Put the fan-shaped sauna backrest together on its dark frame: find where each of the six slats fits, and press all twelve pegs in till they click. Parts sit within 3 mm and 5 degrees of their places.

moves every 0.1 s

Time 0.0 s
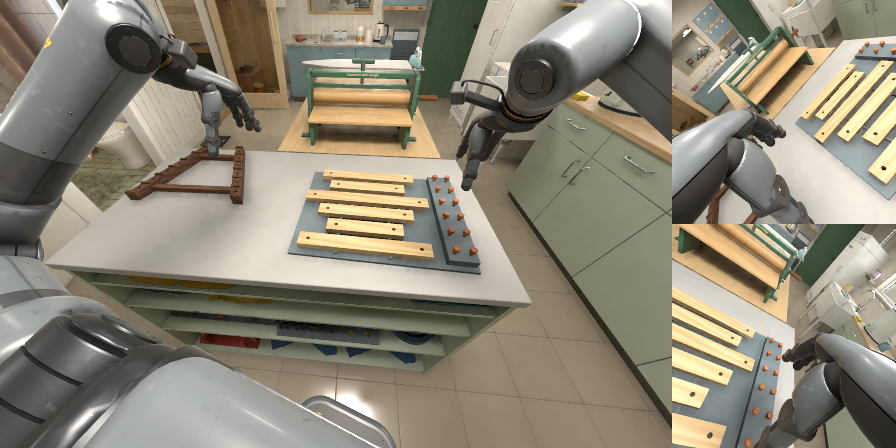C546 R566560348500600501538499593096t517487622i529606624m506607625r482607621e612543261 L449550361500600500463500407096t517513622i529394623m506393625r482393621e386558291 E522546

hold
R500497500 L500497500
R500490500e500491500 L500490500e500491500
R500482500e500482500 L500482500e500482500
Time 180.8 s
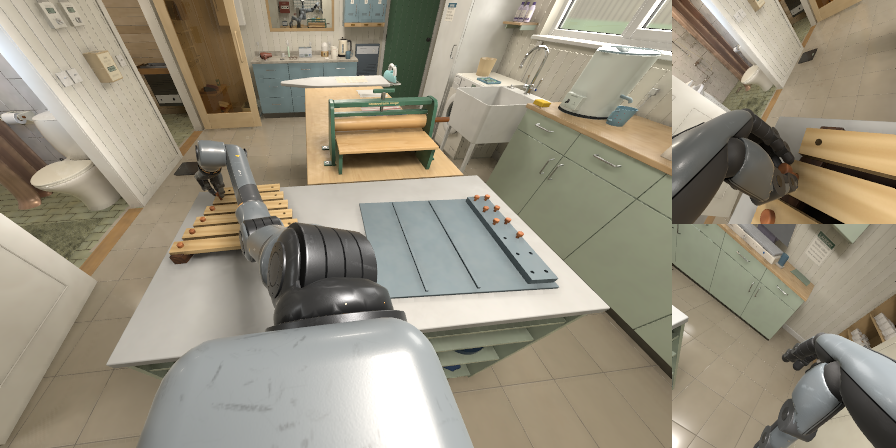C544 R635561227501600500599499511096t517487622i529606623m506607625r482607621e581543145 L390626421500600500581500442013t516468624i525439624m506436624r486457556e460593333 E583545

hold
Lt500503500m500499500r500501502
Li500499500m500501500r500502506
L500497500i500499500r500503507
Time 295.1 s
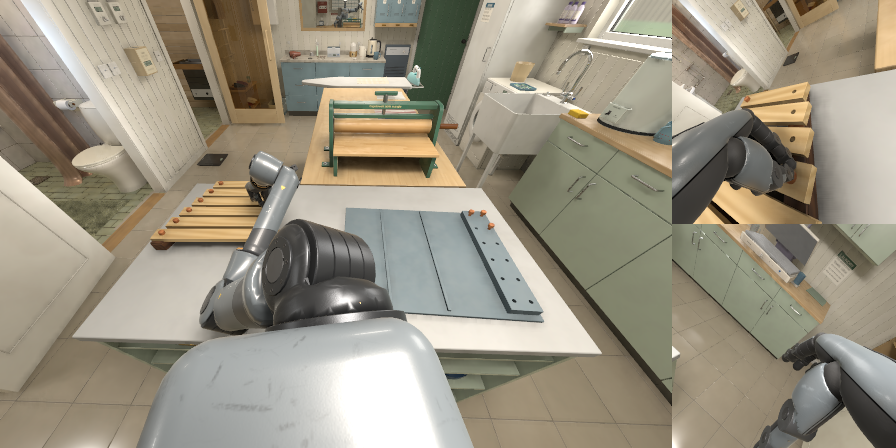C544 R635561227501600500599499511096t517487622i529606623m506607625r482607621e581543145 L439625404501600499569499427000t516456623i524448625m506451623r486458557e448606300 E583545

L541482503500509500500t501505500i501494500m500491501r500502506
L552490504500511500500t501515501i501485501m500485501r500501506
L554495505500511500500t500516501i501487500m500485501r500501506e508503510
L554499505500512500500i501491500r500501505e508502510
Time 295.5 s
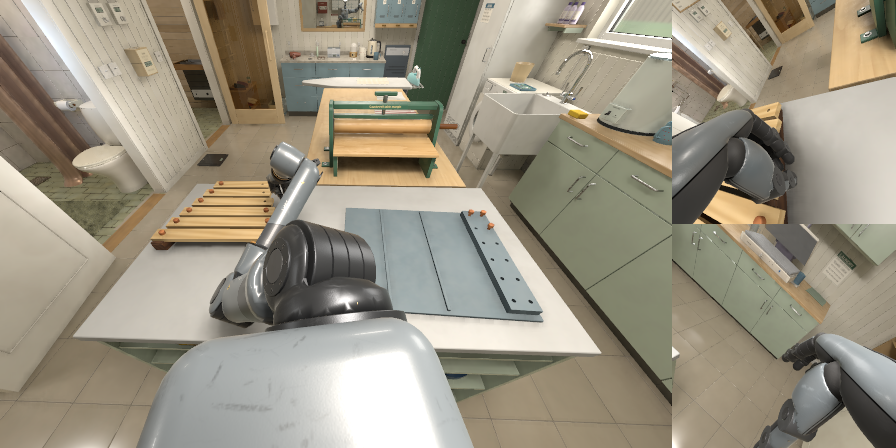C544 R635561227501600500599499511096t517487622i529606623m506607625r482607621e581543146 L459620406500600500557500418014t517467623i525436625m506438624r487459563e451607305 E583545

L553500504500512499500e510503511
L553500502500512499500e512504513
L554499501500512500500e512504514
L555499501500512500500e514503515
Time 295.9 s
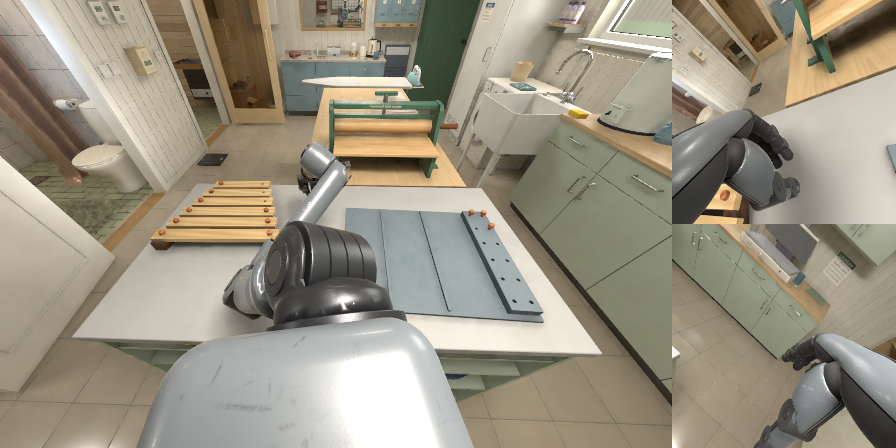C544 R635561227501600500599499511096t517487622i529606623m506607625r482607621e581543145 L484620407500600499541499409022t517473623i525434625m506434624r487460566e456608310 E583545

L554499501500512499500e515502516
L554500500500512499500e515502516
L554500499500511499500e517501516
L554499498500511499500e518500517
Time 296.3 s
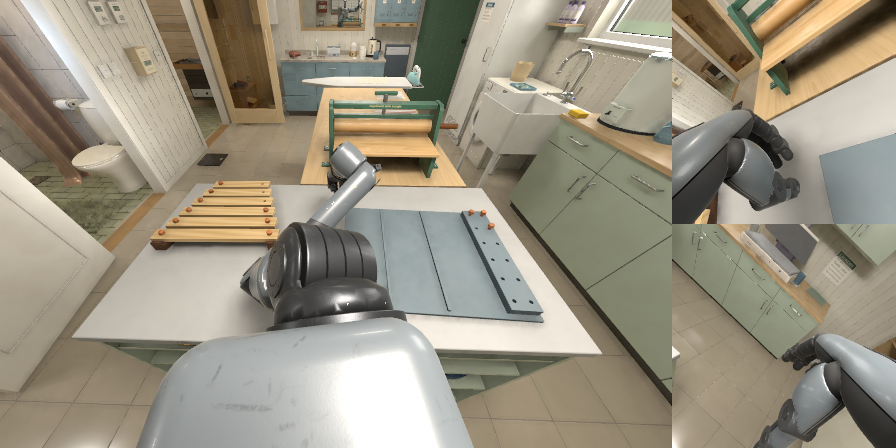C544 R635561227501600500599499511096t517487622i529606623m506607625r482607621e581543145 L508620407500600499524499403023t517473623i525434625m506434624r487460566e463609317 E583545

L554499497500512499500
L554499497500512499500
L553499496500512500500
L553500495500512500500
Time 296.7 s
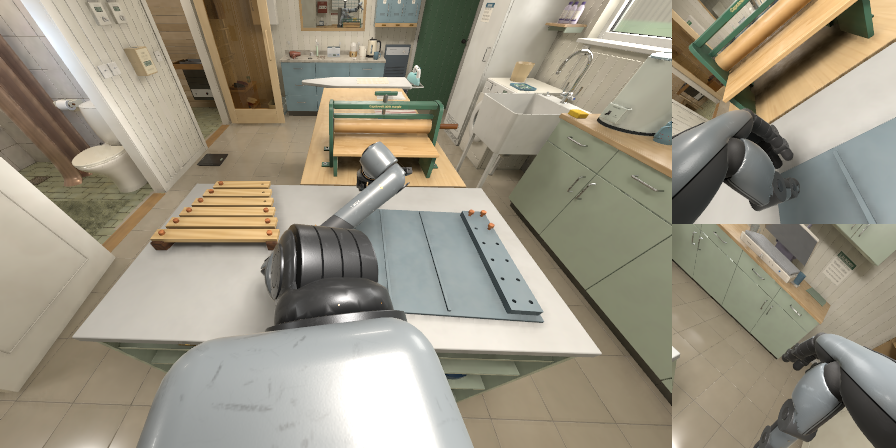C544 R635561227501600500599499511096t517487622i529606623m506607625r482607621e581543145 L532620405500600499506499400023t517473623i525434625m506434624r487460566e473609325 E583545

L554499495500512499500
L554499494500512499500e523496516
L553499493500512499500
L553499492500512499500
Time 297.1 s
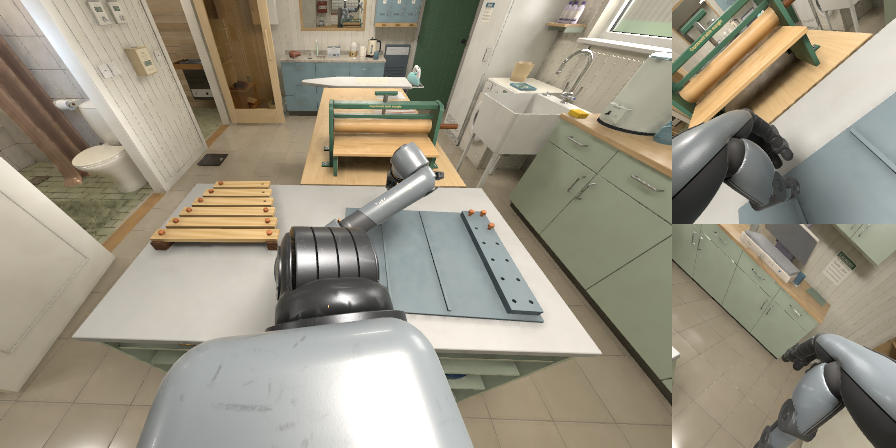C544 R635561227501600500599499511096t517487622i529606623m506607625r482607621e581543145 L556619403500600499488499401023t517473623i525434625m506434624r487460566e484607332 E583545

L554499491500512499500
L553499491500512499500
L553499490500512499500
L553499489501512499500
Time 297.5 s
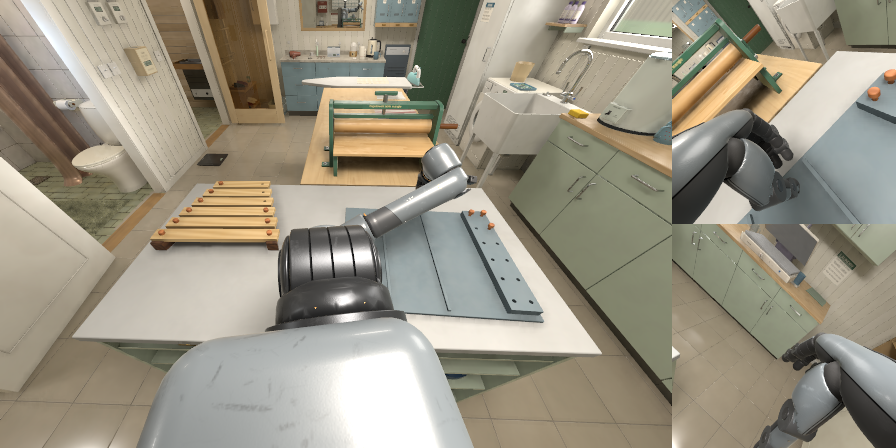C544 R635561227501600500599499511096t517487622i529606623m506607625r482607621e581543145 L579619398500600498470498405023t517473623i525434625m506434624r487460566e498605336 E583545

L553499488501512499500e530490507
L553499488500512499500
L552499487500512499500
L552499487500512499500
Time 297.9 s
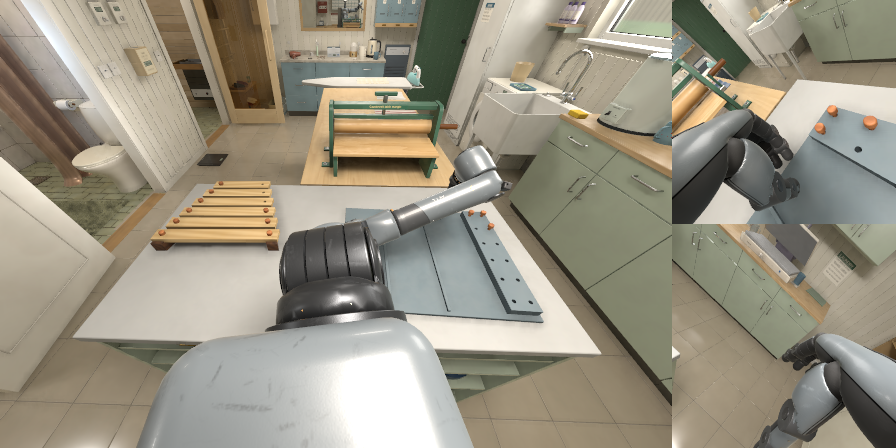C544 R635561227501600500599499511096t517487622i529606623m506607625r482607621e581543145 L603619393500600499453499412023t517473623i525434625m506434624r487460566e513601339 E583545

L552500486500512499500
L550502485500510499500
L546504485500507499500
L534507489
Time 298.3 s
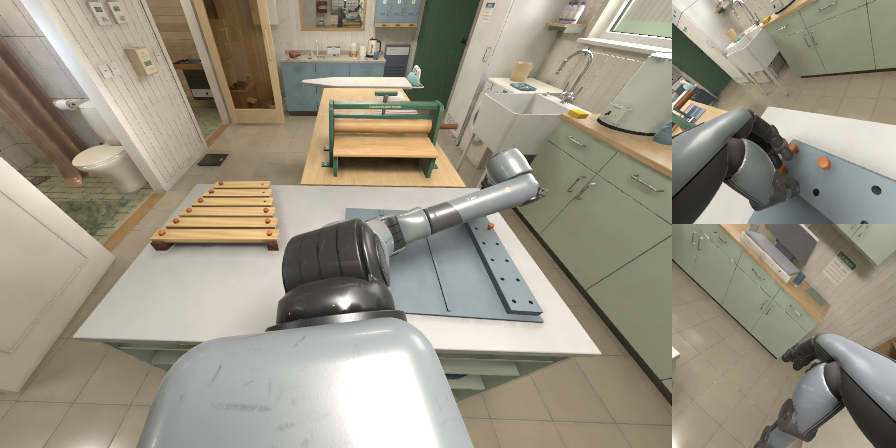C544 R635561227501600500599499511096t517487622i529606623m506607625r482607621e581543145 L625620387500600498440498420023t517473623i525434625m506434624r487460566e529596337 E583545

L520509493
L509507497
L502502499
hold
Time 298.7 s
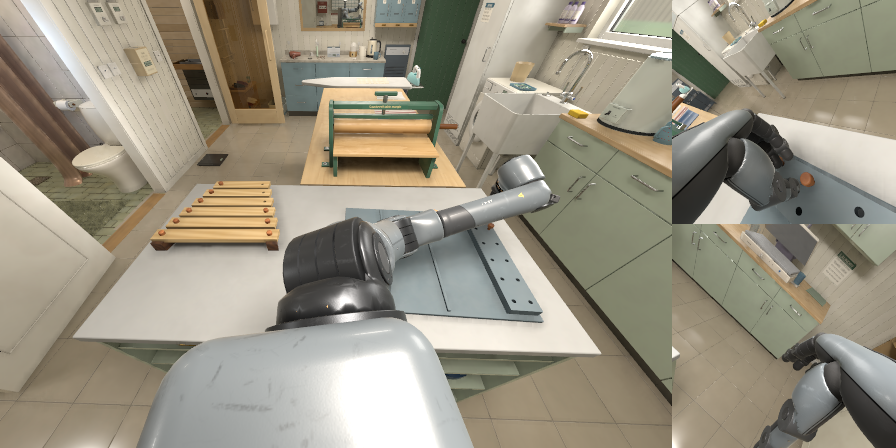C544 R635561227501600500599499511096t517487622i529606623m506607625r482607621e581543145 L630623385500600498440499420023t517473623i525434625m506434624r487460566e533595335 E583545

hold
L501504497501501500500
L502508495502501500500
L502512494
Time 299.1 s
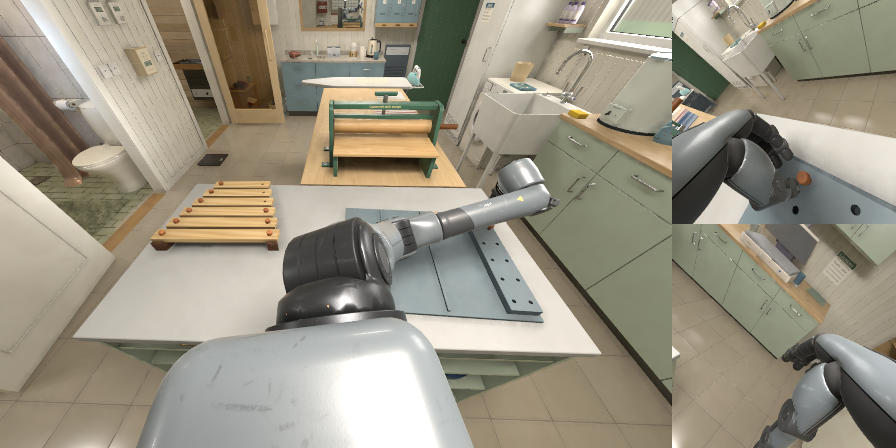C544 R635561227501600500599499511096t517487622i529606623m506607625r482607621e581543145 L631624384500600500439500421023t517473623i525434625m506434624r487460566e533596334 E583545

L502515495
L501516496
L500514498t500497500i500503500m500502500
L500510500t500495500i500505500m500505500
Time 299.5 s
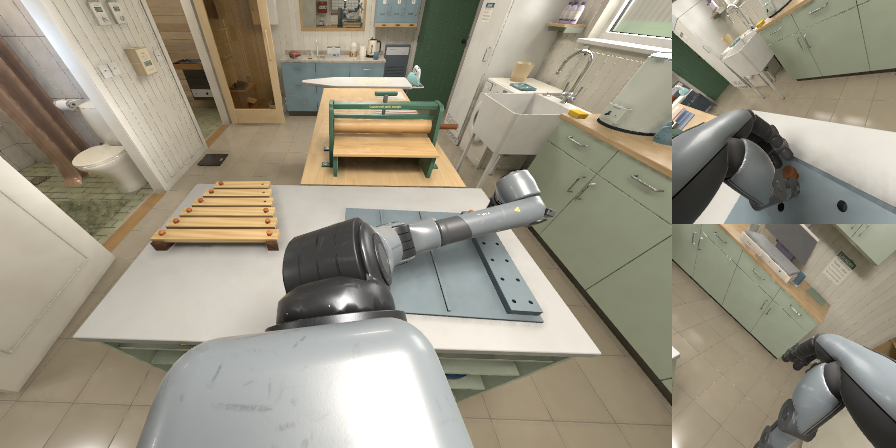C544 R635561227501600500599499511096t517487622i529606623m506607625r482607621e581543145 L631631382500600500439500421022t517472623i525434625m506434624r487460566e532598333 E583545

L500506501i500505500
L500503500t500496500i499505500m500505500
Lt500496500i499505500m500505500
Lt500498500i500505500m500505500
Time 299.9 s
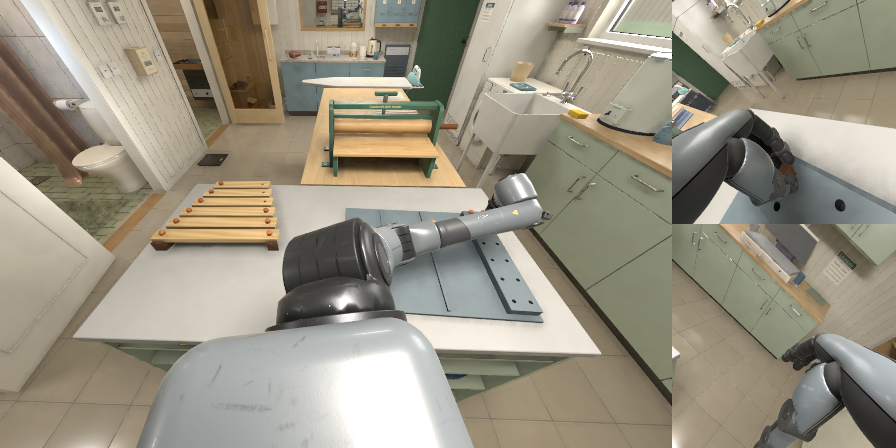C544 R635561227501600500599499511096t517487622i529606623m506607625r482607621e581543145 L631633383500600500439500421012t516468624i525440625m506439625r487460566e532598332 E583545

Lt501497499i500502499m500501499
Lt502489496i500505497m500504497r500499498
L500501500t502481493i499508496m500507496r500500497
L500499500t502481493
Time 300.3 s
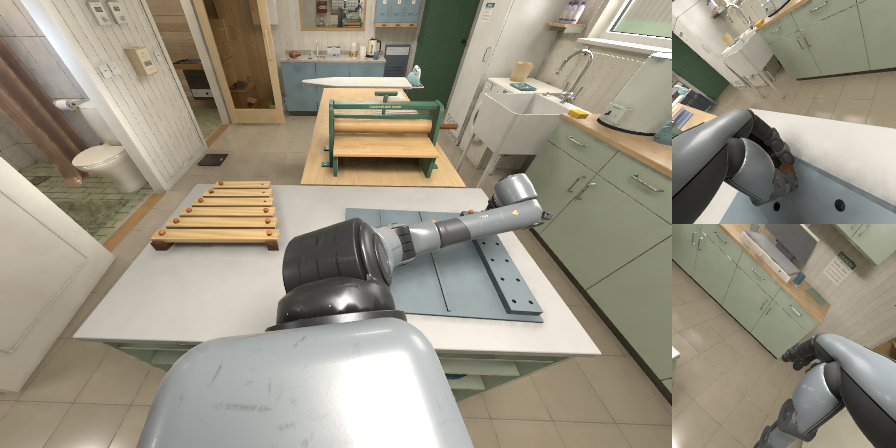C544 R635561227501600500599499511096t517487622i529606623m506607625r482607621e581543145 L631633383500600500439500421009t517466623i525441624m506440624r487460565e532598332 E583545

L500490500i499509497m500508496r500500497
L499479500500499500500t502484494r500500497
L494470503
L487465507500497501500r500500497
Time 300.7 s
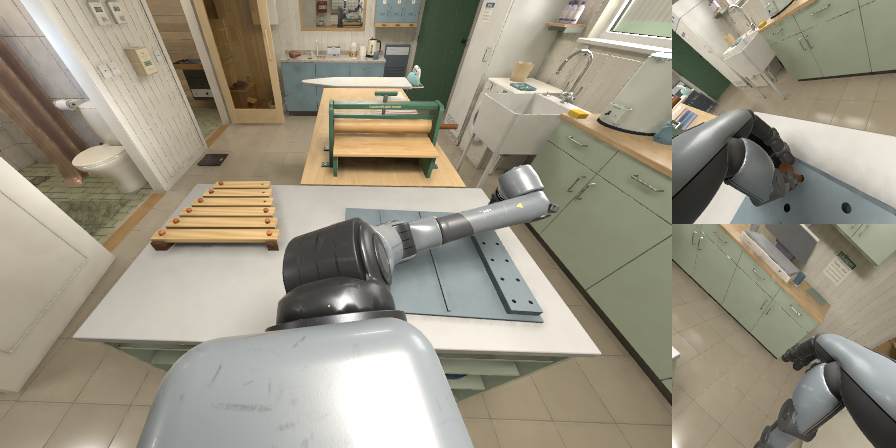C544 R635561227501600500599499511096t517487622i529606623m506607625r482607621e581543145 L630625383501600500440500420008t517465623i525441624m506440624r487460561e532597334 E583545

L474470514500494501500e486495513
L462479521500492500500
L455488525500490500500r500499498
L452494525500489500500
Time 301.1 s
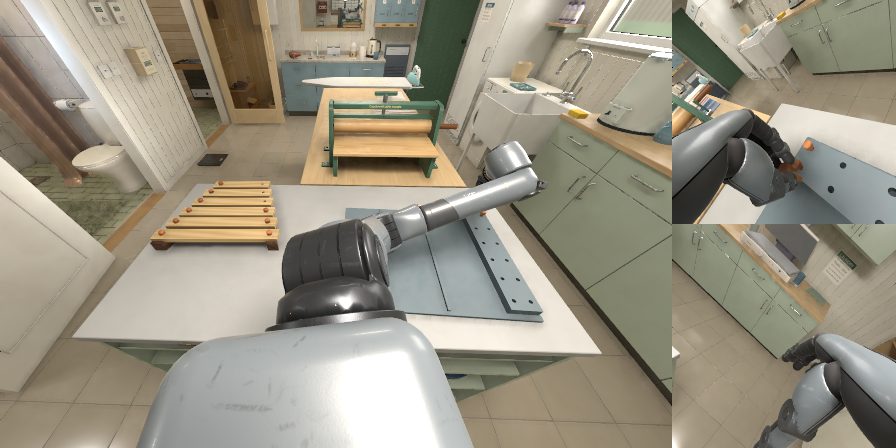C544 R635561227501600500599499511096t517487622i529606623m506607625r482607621e581543145 L616614391501600501450501413008t517465622i525441624m506440624r487459559e523596339 E583545

L451499523500489501500
L451500523500489501500r500499499
L451500522500489500500
L450500521499489500500
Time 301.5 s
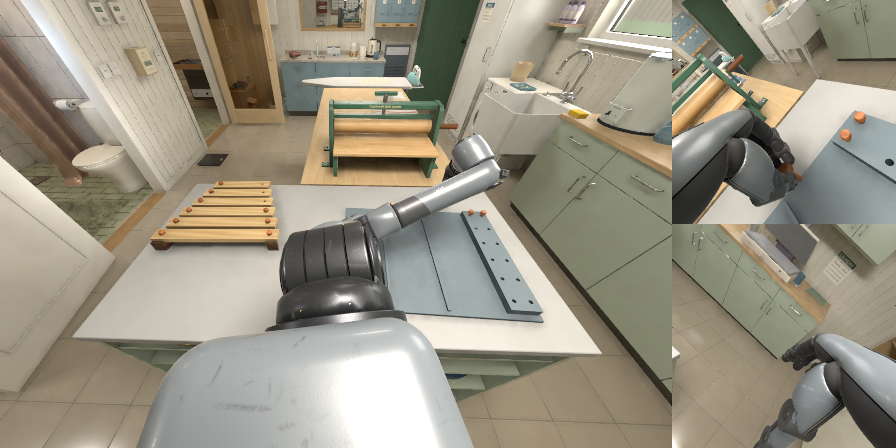C544 R635561227501600500599499511096t517487622i529606623m506607625r482607621e581543145 L594614401501600501465501406008t517465622i525441624m506440624r487458557e510600340 E583545

L449501519499489501500
L449501518500489501500e471503499
L449500517500489501500e471502498
L449500516500489501500e473503496
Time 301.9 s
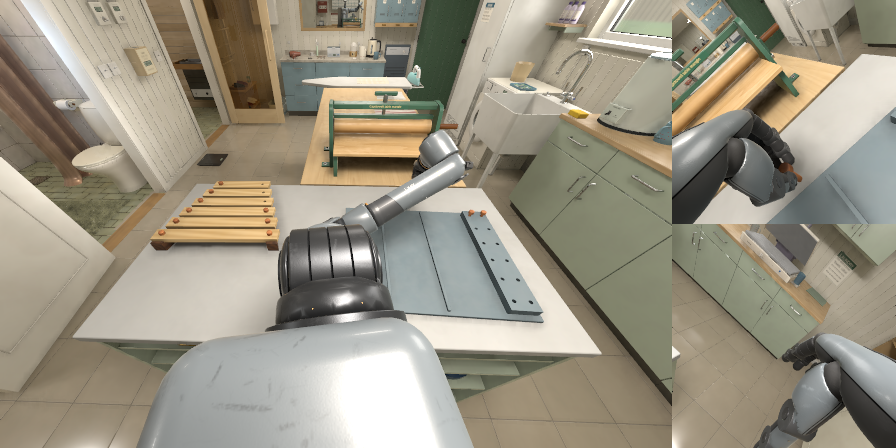C544 R635561227501600500599499511096t517487622i529606623m506607625r482607621e581543145 L571614410500600500481500402008t517465622i525441624m506440624r487458557e497602339 E583545

L449500515500489501500e475504495
L448500514500489500500e475504494
L448500513500489500500e476503492
L447500511500489501500e478502492
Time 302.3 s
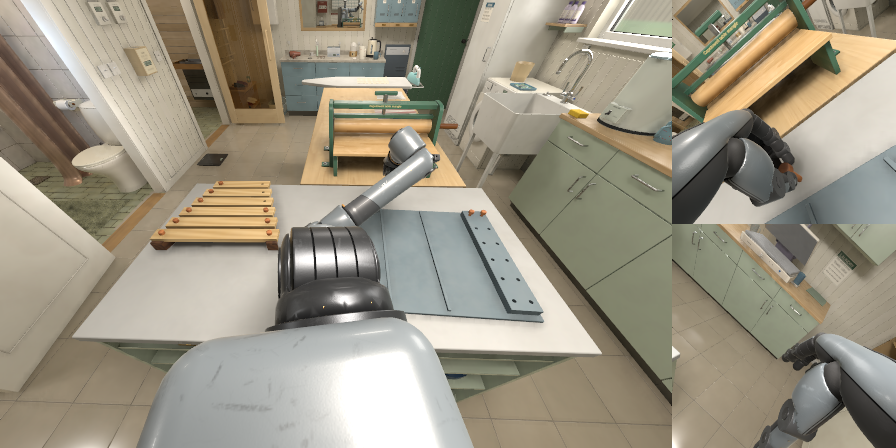C544 R635561227501600500599499511096t517487622i529606623m506607625r482607621e581543145 L549614416501600500498500400008t517465622i525441624m506440624r487458557e486603336 E583545

L447500510500488501500e478502491
L448500509500488501500e479502491
L448500507500489501500e480502490
L447500506500489500500e480501490
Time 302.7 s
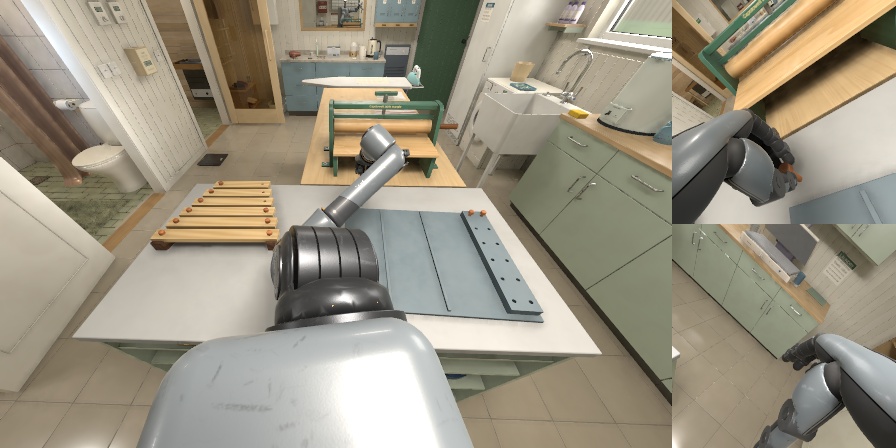C544 R635561227501600500599499511096t517487622i529606623m506607625r482607621e581543145 L525614420500600500515500401008t517465622i525441624m506440624r487458557e476604332 E583545

L446500505500489500500
L446500504500489501500t501484495r500499499
L447500503500489501500
L447500502500489500500
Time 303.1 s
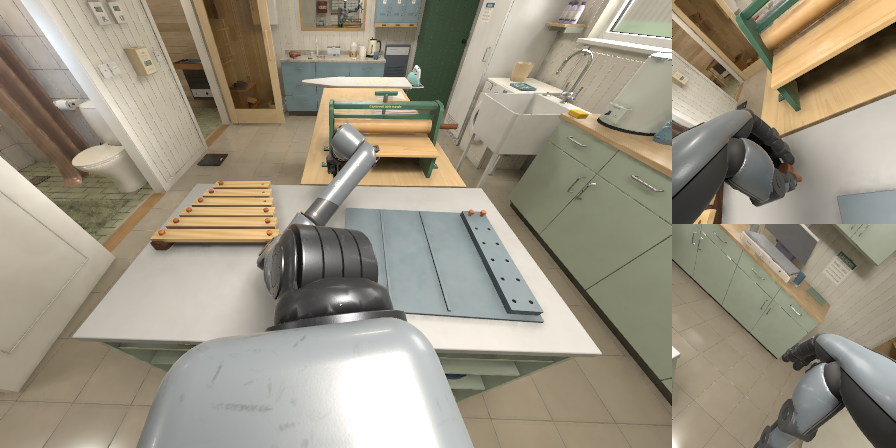C544 R635561227501600500599499511096t517487622i529606623m506607625r482607621e581543145 L501614422500600500532500405008t517465623i525441624m506440624r486457556e468605327 E583545

L447500500500489500500e482498490
L446500499500489501500
L446500498500489501500
L447500497500489500500
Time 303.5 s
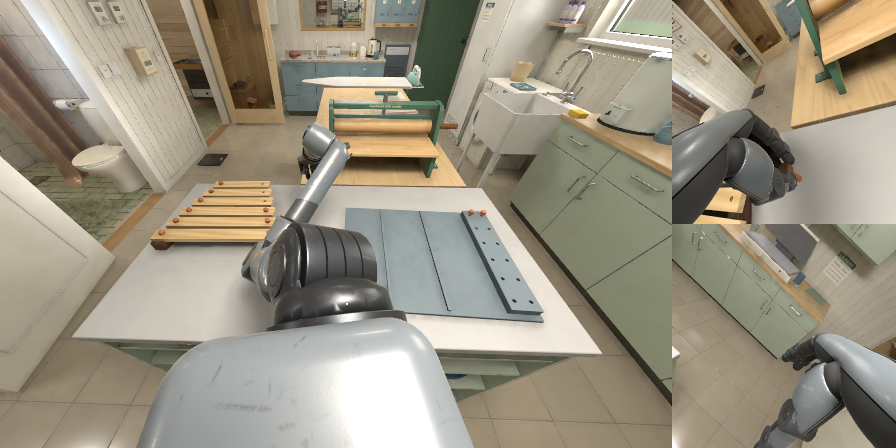C544 R635561227501600500599499511096t517487622i529606623m506607625r482607621e581543145 L477613422500600501547500412008t516465623i525441624m506440624r486457556e461604323 E583545

L447500496500489500500
L447500495500489501500e485495491
L447500494500489501500e485494491
L447501492500490500500e487495491
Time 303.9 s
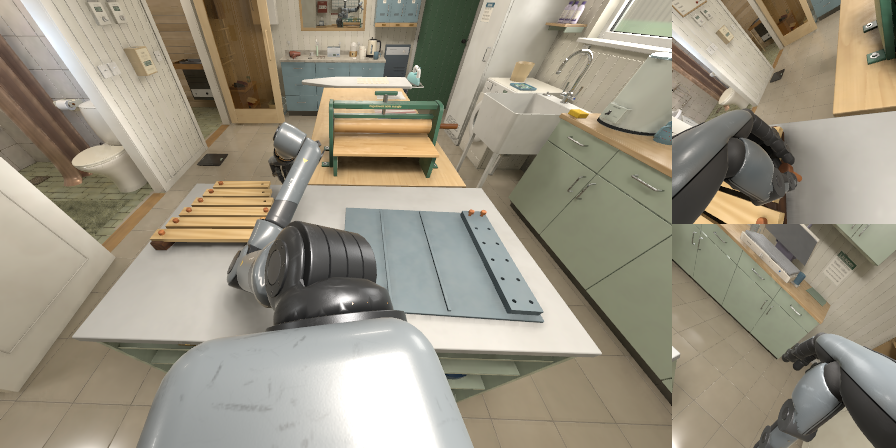C544 R635561227501600500599499511096t517487622i529606623m506607625r482607621e581543145 L454613420500600500561500421008t516465623i525441624m506440624r486457556e455603318 E583545

L449503491500492500500e488496490
L454505492500494501500e488496490
L467508494
L480508496500499500500
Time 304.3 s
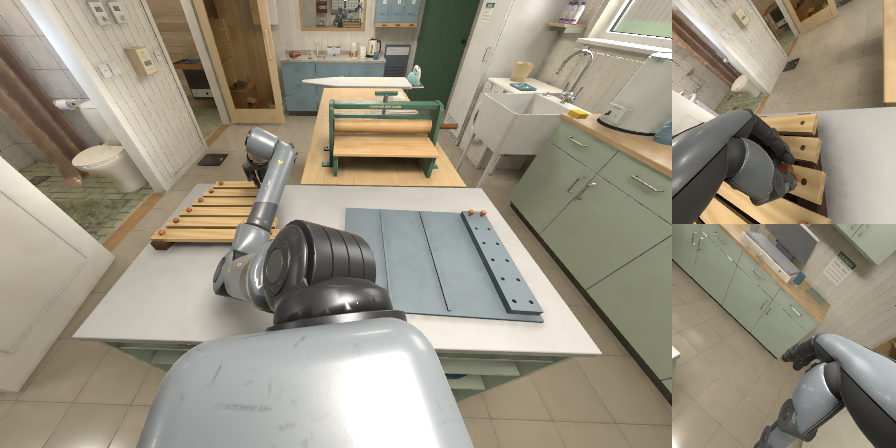C544 R635561227501600500599499511096t517487622i529606623m506607625r482607621e581543145 L434616417500600500568500427008t516465623i525441624m506440624r486457556e450601314 E583545

L491505498
hold
L500500500500500501500
hold
